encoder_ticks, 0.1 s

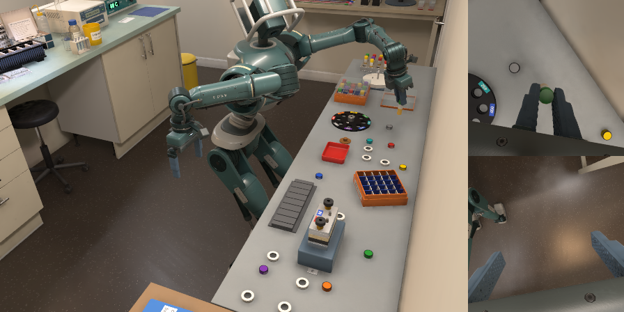R joints 121 27 69 110 62 86 40, 57 -589 192, 0 0 -100, 0 -100 0, 110. L joints 107 25 -97 86 87 -96 104, 540 140 164, 22 23 -95, 71 -70 0, 17. Torso joints 343. Base. Camera 723 -1444 915, -42 72 -55, 88 48 -5
3426,2350,2837,3297,2757,3022,2499,110,3260,2334,947,3026,3036,952,3235,17,343,0,0,2048

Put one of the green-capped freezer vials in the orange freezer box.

3426,2351,2838,3296,2757,3022,2500,110,3261,2333,947,3026,3036,952,3235,12,343,2,-22,2033
